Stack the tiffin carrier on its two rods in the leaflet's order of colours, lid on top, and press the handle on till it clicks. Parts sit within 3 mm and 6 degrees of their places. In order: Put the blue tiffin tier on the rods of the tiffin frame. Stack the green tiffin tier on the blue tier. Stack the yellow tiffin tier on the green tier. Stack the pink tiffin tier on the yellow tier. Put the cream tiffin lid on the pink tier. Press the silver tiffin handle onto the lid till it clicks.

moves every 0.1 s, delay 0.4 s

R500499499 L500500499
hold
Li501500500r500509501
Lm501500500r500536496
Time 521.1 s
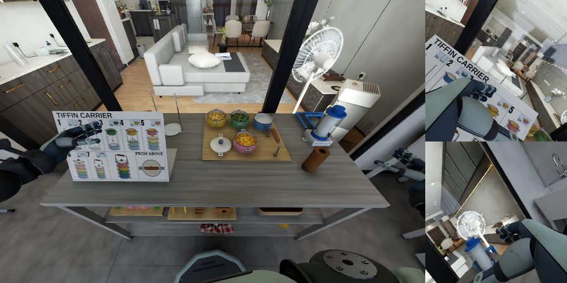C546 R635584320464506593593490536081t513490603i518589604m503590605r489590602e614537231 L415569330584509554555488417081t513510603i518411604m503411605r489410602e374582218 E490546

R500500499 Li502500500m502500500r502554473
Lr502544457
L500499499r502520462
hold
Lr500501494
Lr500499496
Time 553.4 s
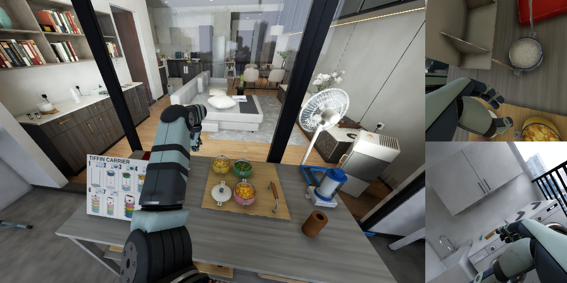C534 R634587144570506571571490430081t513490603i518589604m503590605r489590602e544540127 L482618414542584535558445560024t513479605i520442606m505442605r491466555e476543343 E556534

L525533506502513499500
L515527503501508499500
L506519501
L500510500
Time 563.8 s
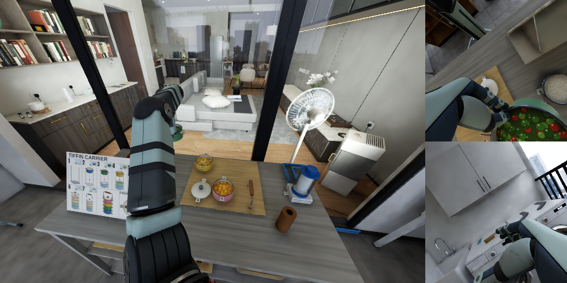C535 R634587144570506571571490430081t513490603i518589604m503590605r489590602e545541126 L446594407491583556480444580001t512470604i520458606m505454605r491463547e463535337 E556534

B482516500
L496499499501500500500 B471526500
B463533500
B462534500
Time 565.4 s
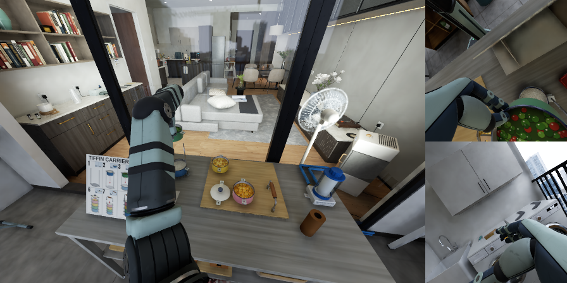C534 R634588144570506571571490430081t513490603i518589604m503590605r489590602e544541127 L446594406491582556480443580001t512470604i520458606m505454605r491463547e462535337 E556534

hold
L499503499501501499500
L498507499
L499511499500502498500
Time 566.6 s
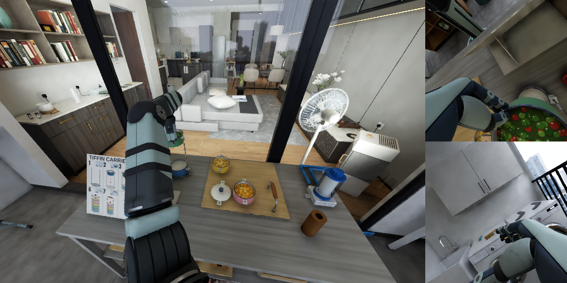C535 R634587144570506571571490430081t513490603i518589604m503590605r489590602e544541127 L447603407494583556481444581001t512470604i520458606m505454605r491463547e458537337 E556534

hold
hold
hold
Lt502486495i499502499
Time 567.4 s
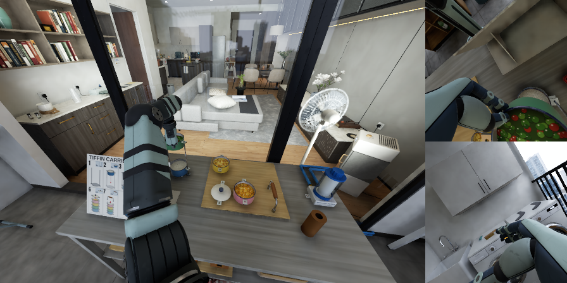C535 R634587144570506571571490430081t513490603i518589604m503590605r489590602e545541127 L447608407494583556481444581002t511471605i520459605m505454605r491463547e455540338 E556534

L499499498502499498500
L499499499502499499500
L499500499503499499500
L500500500503499499500e492508503
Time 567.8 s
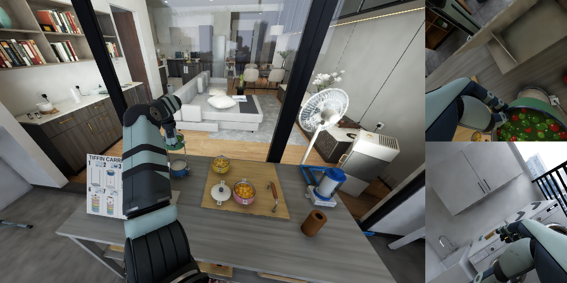C535 R634587144570506571571490430081t513490603i518589604m503590605r489590602e544541126 L447608407495582557480443580001t511470605i519458605m505454605r491463547e454539338 E556534

L499500499502499498500e492516507
L499503498e494516508
L499505497e495512506
L500505498e496508504
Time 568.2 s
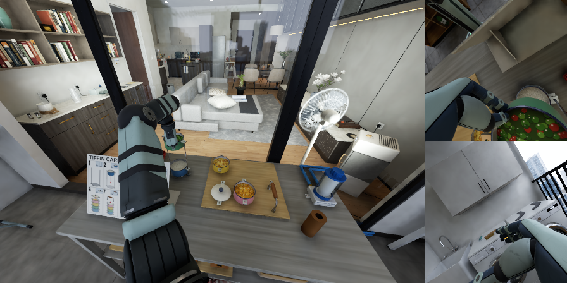C535 R634587144570506571571490430081t513490603i518589604m503590605r489590602e545541127 L447609407496581559478442578002t511470605i519458605m505454605r491463547e452540337 E556534

L500504498e497506504
L500502498500500500500e499503502
hold
hold
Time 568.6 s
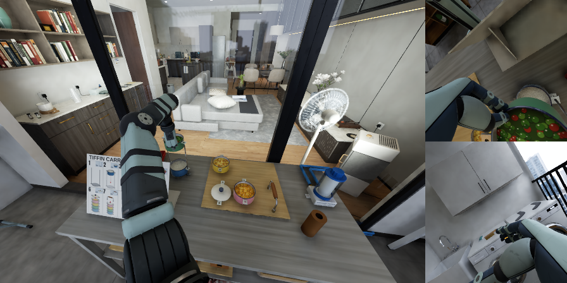C535 R634587144570506571571490430081t513490603i518589604m503590605r489590602e545540126 L447610407497580559476442578002t511470605i519458605m505454605r491463547e449546339 E556534

hold
L499504499e497507502
L499512499t503486495i500502499m500505497e494514504
L499523500e492518506
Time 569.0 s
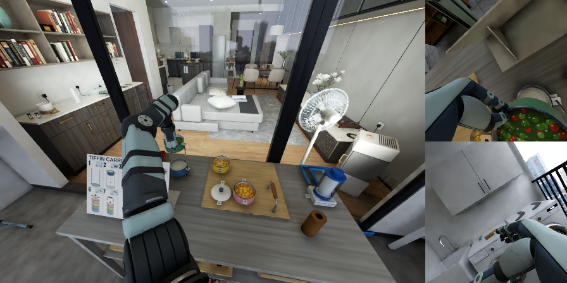C535 R634587144570506571571490430081t513490603i518589604m503590605r489590602e545541126 L447612406496581559477442578001t511470605i519458605m505454605r491463547e448548340 E556534

L499530501e490522506
L500535501e490526506
L500537500501500501500e491527505
L499538499e491530504
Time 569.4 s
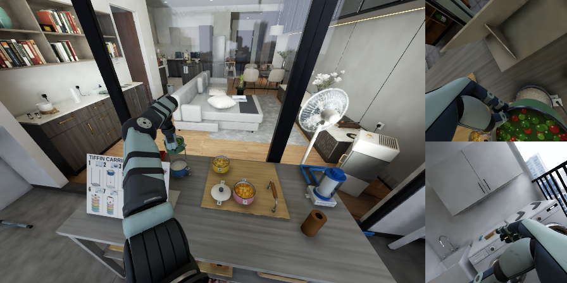C534 R634587144570506571571490430081t513490603i518589604m503590605r489590602e544540127 L447616407496581559477442578001t512470605i520458605m505454605r491463547e447550341 E556534

L499537498e493530503
L500533498
L500526499
L500518500
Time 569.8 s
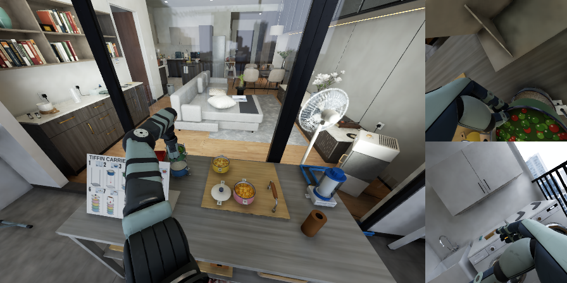C534 R634587144570506571571490430081t513490603i518589604m503590605r489590602e545541127 L447629407496581558477442578001t512470604i520458605m505454605r491463547e444561343 E556534

L500511500
L500504500
hold
hold
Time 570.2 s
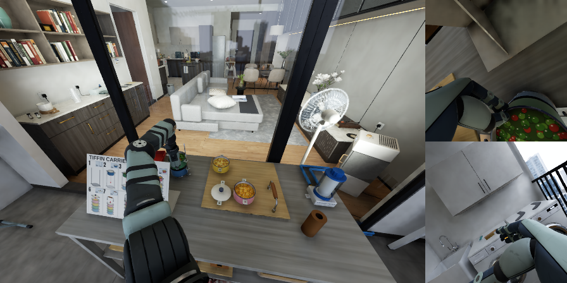C535 R634587144570506571571490430081t513490603i518589604m503590605r489590602e545540126 L447645407496581559477442578001t512470604i520458605m505454604r491463547e441572343 E556534

hold
L500500500500500500500t501493498i500501500m500503499
Lt500499500i500499500m500500501
L500500500t500501500m500499500
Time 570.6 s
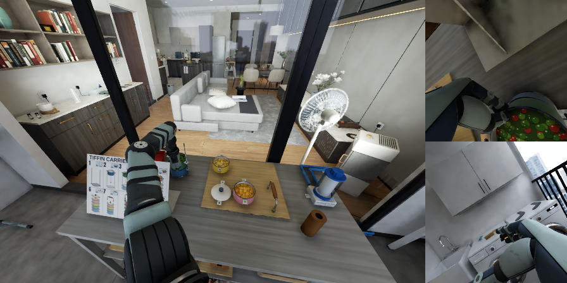C534 R634587144570506571571490430081t513490603i518589604m503590605r489590602e545541127 L447647407496581559477442578001t512470604i520458605m505454604r491463547e441573344 E556534

Lm500498500
Li500498501
Lt501500499i500497501m500498500
Lt501504499i501492501m500495500
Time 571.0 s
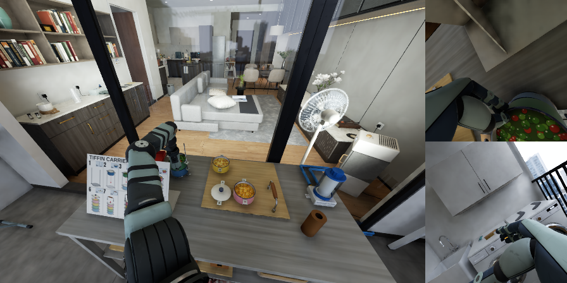C534 R634587144570506571571490430081t513490603i518589604m503590605r489590602e545541127 L447647407496581559477442578003t511472605i520458605m505454605r491463547e441573344 E556534

Lt501506499i501485500m500493500r500501504
Lt501505500i501482499m500495501
Lt500501500i499488497r500501504
Lt500498501i500498499r500501504
Li500503500r500501504
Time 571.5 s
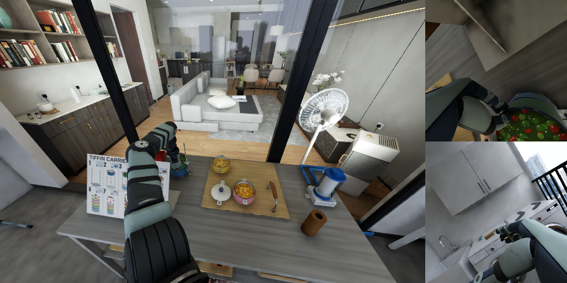C534 R634587144570506571571490430081t513490603i518589604m503590605r489590602e545541127 L447647407496581559477442578009t512475604i520455606m505450604r491464547e441573344 E556534

Lt500498500i500504501r500501503
hold
hold
hold
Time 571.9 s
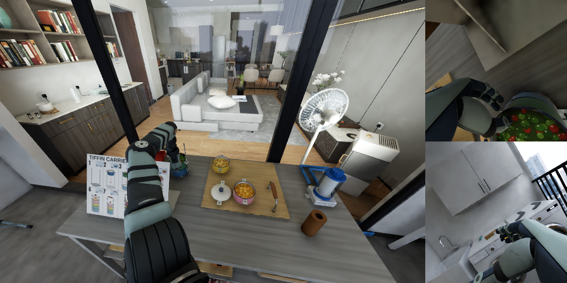C534 R634587144570506571571490430081t513490603i518589604m503590605r489590602e545541127 L447647407496581559477442578021t512477604i520442605m505446605r491465552e441573344 E556534

L500491499t500504500i500497500m500496500
L500481499
L500467500
L500456499
L501447499
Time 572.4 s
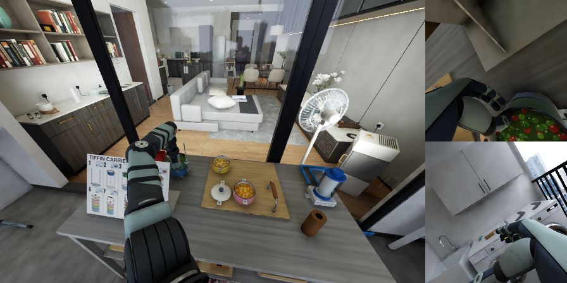C534 R634587144570506571571490430081t513490603i518589604m503590605r489590602e545541127 L447647407496581559477442578017t512475604i520446606m505446605r491466555e441573344 E556534

L500444498
L500443499
L501443499e527458494
L502444500e531460492
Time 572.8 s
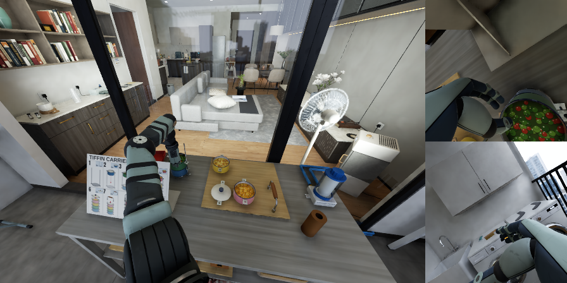C534 R634587144570506571571490430081t513490603i518589604m503590605r489590602e545541127 L447638407496581559477442578024t512479604i520443606m505442605r491466555e442566343 E556534

L503445500500501500500e533466492
L509452502500506500500e534476495
L517464503500512500500e530486498
L522488505500516500500
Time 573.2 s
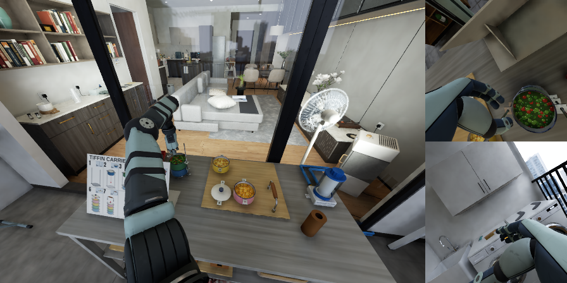C534 R634587144570506571571490430081t513490603i518589604m503590605r489590602e545541127 L447615407496581559477442578024t512479604i520443606m505442605r491466555e450549342 E556534

L524511506500518501500
L524525507499519501500
L524528507500520501500
L524529507500519501500
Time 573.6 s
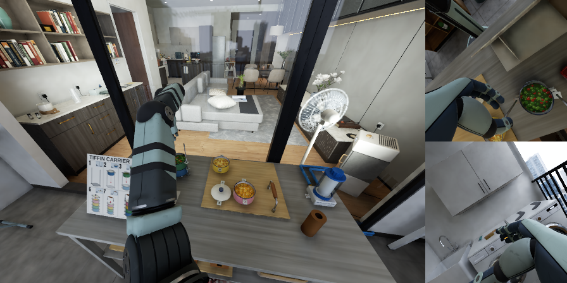C534 R634587144570506571571490430081t513490603i518589604m503590605r489590602e544541127 L450592408500581559484442580024t512479604i520443606m505442605r491466555e464538339 E556534

L525528506500519502500
L525528506500519502500
L525528507501520501500
L525528507501520501500
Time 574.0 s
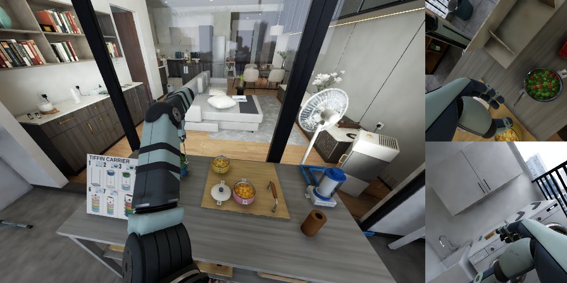C534 R634587144570506571571490430081t513490603i518589604m503590605r489590602e544541127 L461600411514581556507442581024t512479604i520443606m505442605r491466555e467540341 E556534

L525528507501519501500
L525528507501519501500
L525528507501519501500
L525528507501519501500
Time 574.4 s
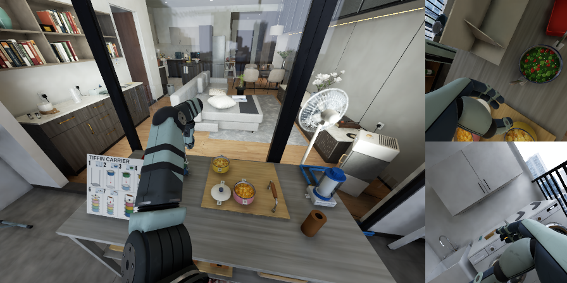C534 R634588144570506571571490430081t513490603i518589604m503590605r489590602e544541127 L472612414528582550531443576024t512479604i520443606m505442605r491466555e470544344 E556534

L525528507501519500500
L525528507501519500500
L525529507501519501500
L522531506501517501500
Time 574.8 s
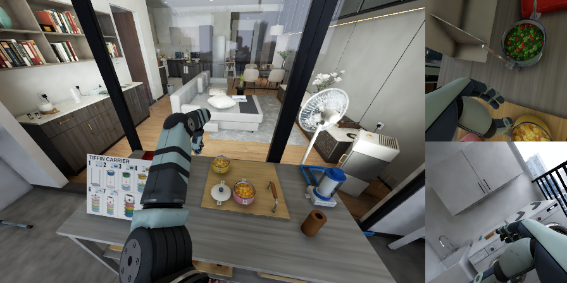C534 R634587144570506571571490430081t513490603i518589604m503590605r489590602e544541127 L484624417539582542552443564024t512479604i520443606m505442605r491466555e476550347 E556534

L518531505501514500500
L511526503501509500500
L504519501
L500510499
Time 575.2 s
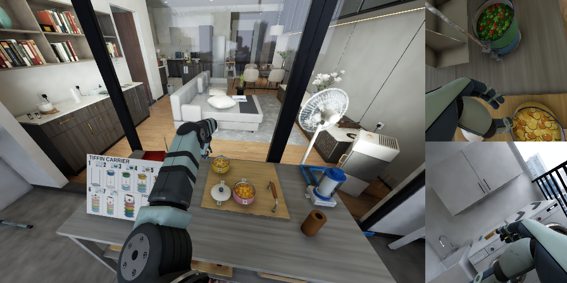C534 R634587144570506571571490430081t513490603i518589604m503590605r489590602e544541127 L495636420548582530568443546024t512479604i520443606m505442605r491466555e483560349 E556534

hold
hold
hold
L499506500500500499500
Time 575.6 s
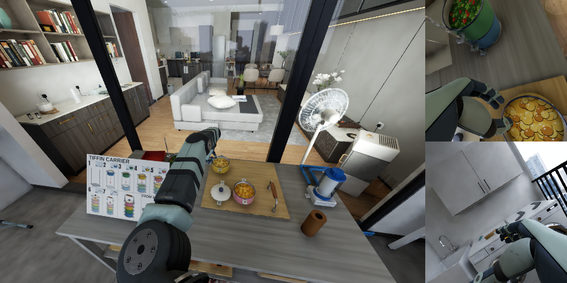C535 R634587144570506571571490430081t513490603i518589604m503590605r489590602e544540126 L500648421552582524574443535024t512479604i520443606m505442605r491466555e487569350 E556534

L499513500
L498519499
L499520499
L499519499
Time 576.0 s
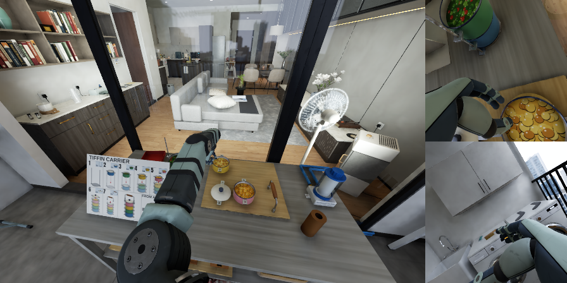C534 R634587144570506571571490430081t513490603i518589604m503590605r489590602e544541127 L500649421552582524574443536024t512479604i520443606m505442605r491466555e487570351 E556534

L499514499
L499507499
hold
hold
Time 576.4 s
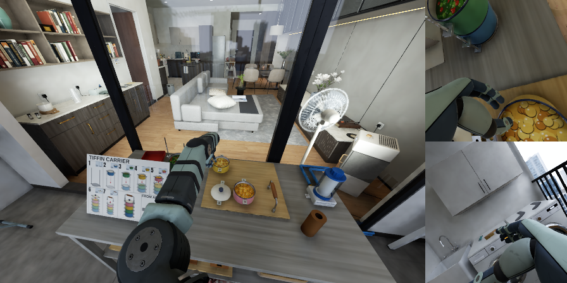C534 R634587144570506571571490430081t513490603i518589604m503590605r489590602e544541127 L500656421552582524574442536024t512479604i520443606m505442605r491466555e487575351 E556534

hold
Lt500496500i500504500m500504500
Lt500495500i500506500m500505500
Lt500495500i500506500m500505500
Lt500496500i500506500m500505500
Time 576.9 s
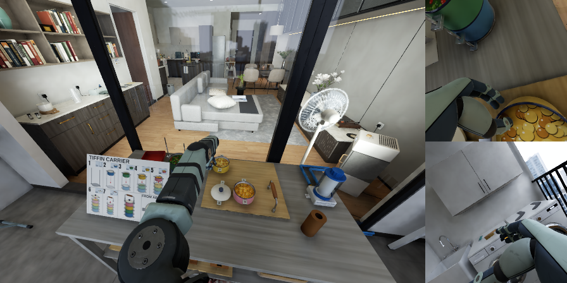C534 R634587144570506571571490430081t513490603i518589604m503590605r489590602e544541127 L500660421552582524574442535024t512479604i520443606m505442605r491466555e487578351 E556534

Lt500496500i500506500m500505500
Lt500496500i500506500m500505500
Lt500496500i500507500m500505500
Lt500501500i500502499m500505500
Lm500506500
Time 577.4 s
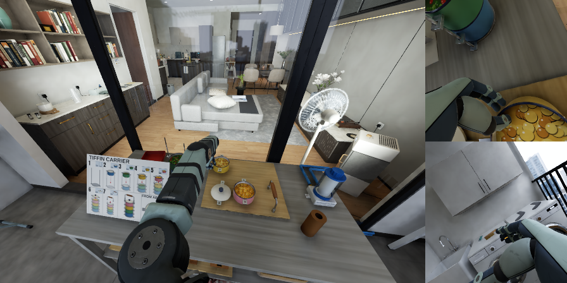C534 R634587144570506571571490430081t513490603i518589604m503590605r489590602e544541127 L500660421552582524574442536013t512474604i520449606m505448605r491466555e487578351 E556534

Lt500494499i499505499m500501499
Lt501488497i499507499m500502498r500500499
Lt501484495i498508498m500504497r500500497
hold
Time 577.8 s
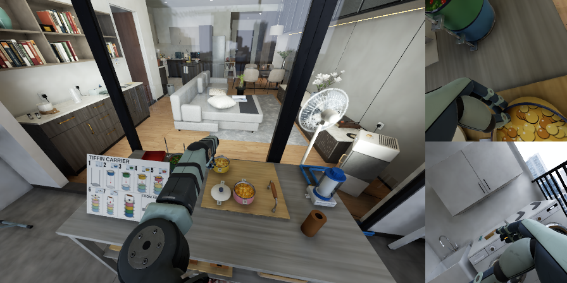C534 R634587144570506571571490430081t513490603i518589604m503590605r489590602e544541127 L500660421552582524574442536006t512472605i521454606m505454606r491466555e487578351 E556534

Li498507497
L500500500t501488496m499505497r500500498
Li498507497r500500498
L500496500
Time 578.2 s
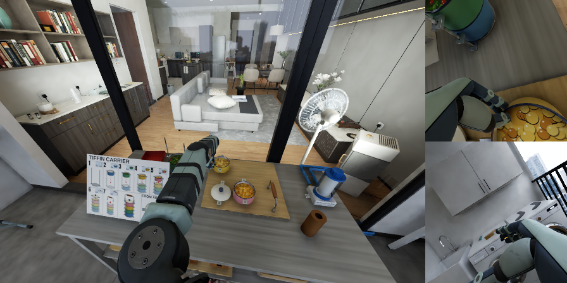C534 R634587144570506571571490430081t513490603i518589604m503590605r489590602e544541127 L500659421552582524574443536004t513471605i521456606m505454605r491466554e487578351 E556534

L500490499r500500498
L499483500
L499475500
L499474499t502489497r500499498
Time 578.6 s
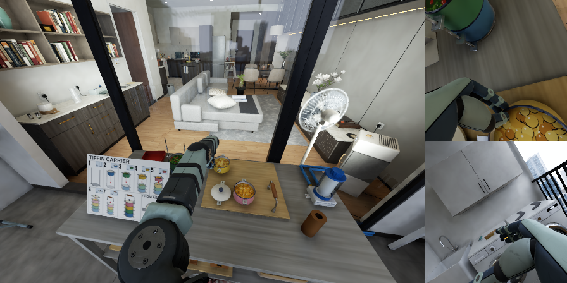C534 R634587144570506571571490430081t513490603i518589604m503590605r489590602e544541127 L500660421552582524574443536002t512470604i521457606m505454605r491466551e487579351 E556534

L500479498
L499487498
L499494499
Li498508497r500499499
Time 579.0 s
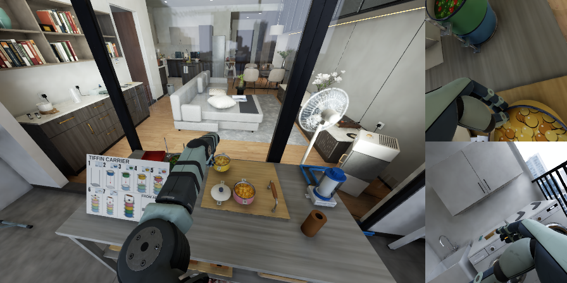C535 R634587144570506571571490430081t513490603i518589604m503590605r489590602e544540126 L500654421552582524574443536002t512470604i520456606m505454605r491466549e487574351 E556534

hold
hold
L499491499
L498484499500499499500
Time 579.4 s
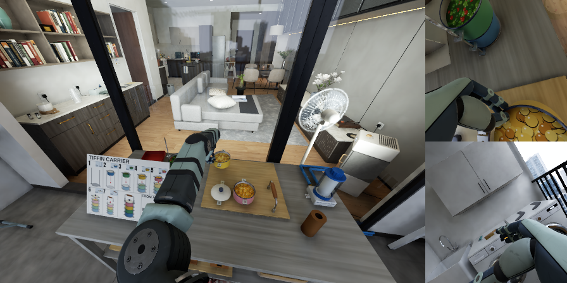C534 R634587144570506571571490430081t513490603i518589604m503590605r489590602e544540127 L500648421552582524574443536002t512469604i520456606m505454605r491465548e487570351 E556534

L494475497500496499500
L488469496501492500500
L482464494501488500500
L477463492500484500500
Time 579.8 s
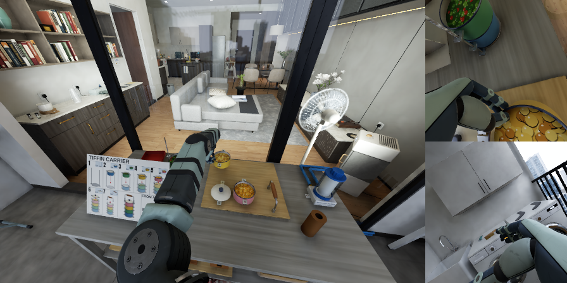C535 R634587144570506571571490430081t513490603i518589604m503590605r489590602e544540126 L500648421552582524574443536002t512470604i521456606m505454605r491464547e487569350 E556534

L474462491499481500500
L474461491499481500500
L474460491499481500500
L475460491500481500500
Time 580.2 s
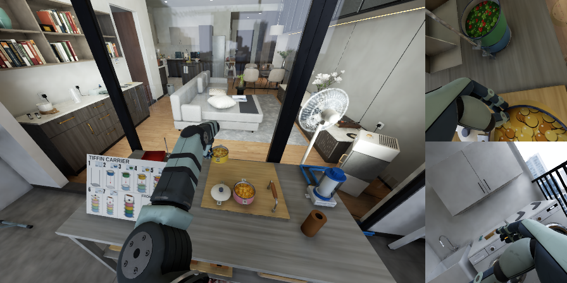C535 R634587144570506571571490430081t513490603i518589604m503590605r489590602e544540126 L497638421550582528571443541002t512470604i521456606m505454605r491464547e484560349 E556534

L475461491500481501500e494480491
L474461491499481501500e497483492
L474461491499480500500t503489496i497509496m500505498
L475461492500480500500
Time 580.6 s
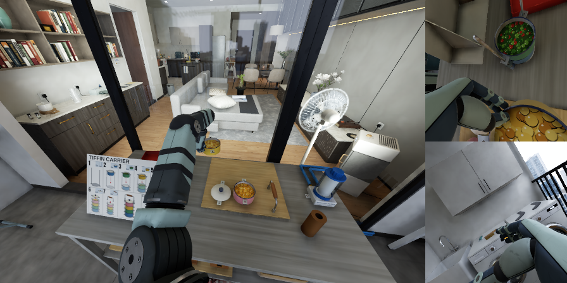C535 R634587144570506571571490430081t513490603i518589604m503590605r489590602e544541126 L485621417539583540556444561002t512470604i521456606m505454605r491464547e479549346 E556534

L475461492500481500500
L475461492500482500500
L475461491499481500500
L475461492499481500500
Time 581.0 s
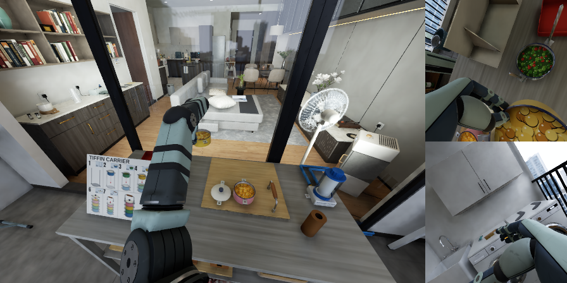C534 R634588144570506571571490430081t513490603i518589604m503590605r489590602e544541127 L473605414525584548537446576002t512470604i520457606m505454605r491464547e477542343 E556534

L474462492500481500500
L474464492500481500500e491497498
L474477492499481500500e488496497
L475494492499482500500e488497497
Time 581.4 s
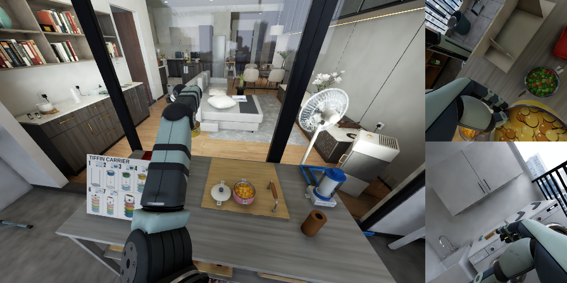C535 R634588144570506571571490430081t513490603i518589604m503590605r489590602e544541126 L464591412513584552518447583001t513470604i520457606m505454605r491464547e477540341 E556534

L482520495500488500500e491499499
L491539498501494500500e493502500
L497542499m500502499
L499534499
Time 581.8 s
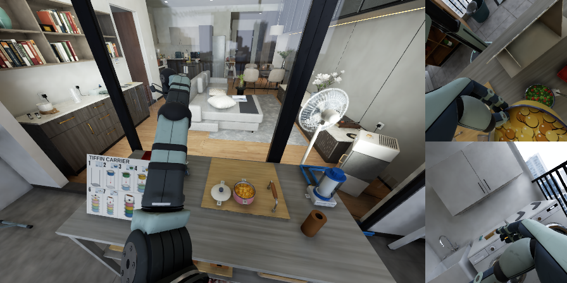C534 R634588144570506571571490430081t513490603i518589604m503590605r489590602e544541127 L451576408496586551491449585001t513469604i520457605m505455605r491464547e474539341 E556534

L500523498500500501500
L500514498
L500506498
hold
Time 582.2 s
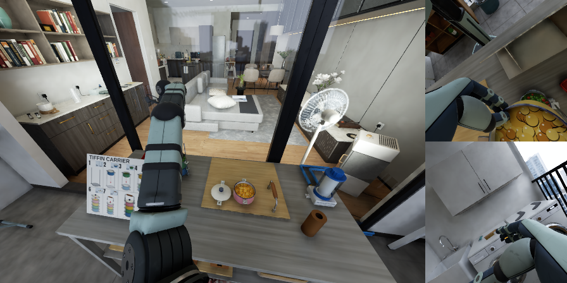C535 R634587144570506571571490430081t513490603i518589604m503590605r489590602e544540127 L446589407490586550481449584001t513470604i520457606m506455605r491464547e470539341 E556534

hold
hold
hold
hold
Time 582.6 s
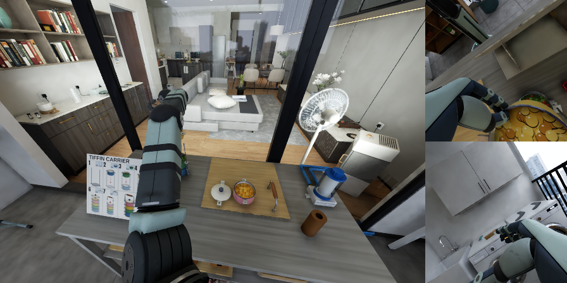C535 R634587144570506571571490430081t513490603i518589604m503590605r489590602e544540127 L447596407489586550481449584001t513470604i520457606m506454605r491464547e468541342 E556534

L498497499
hold
hold
L499498499501500500500
